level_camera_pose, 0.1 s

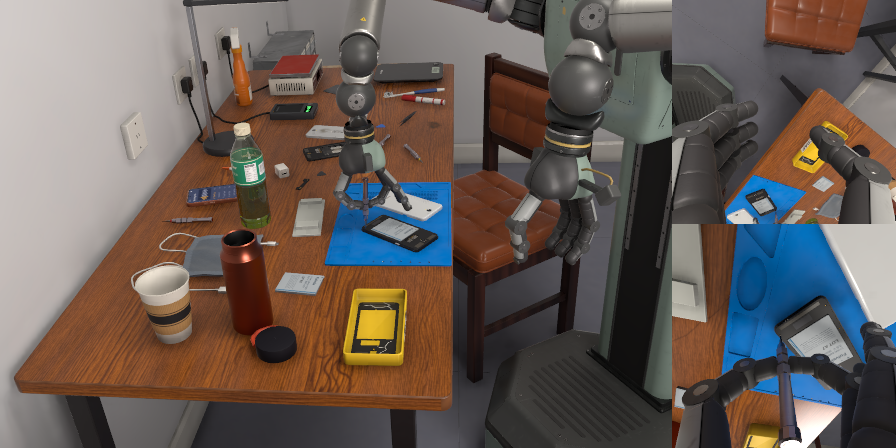R 5 711 1306, 3 100 -9, 97 0 25, 5, tips 0 -13 129, 23 81 144, 0 10 131, -23 81 144. L 245 554 862, -16 98 -8, -90 -18 -40, 52, tips 0 36 145, 23 -34 146, 0 -34 146, -23 -34 146. Base. Camera 770, -4 49 87, 100 8 0
R501678576503600491597500525005t500500500i500500500m500500500r500500500 L561638466484598492410482460052t500500500i500500500m500500500r500500500 B500500500

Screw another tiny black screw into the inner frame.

R501678576499600491599500485000t500521483i500501500m500467469r500501500
